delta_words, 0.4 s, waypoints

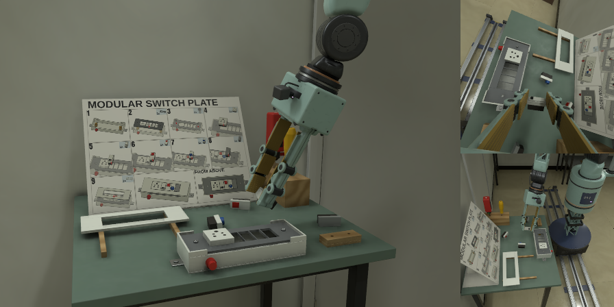R 70 248 841, -41 91 8, -36 -24 90, 49. Camera 344, 0 20 98, 100 -1 0

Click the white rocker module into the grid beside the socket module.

R left 42 up 15 near 65 tipnear 14 ccw 5 tipleft 26 close 11
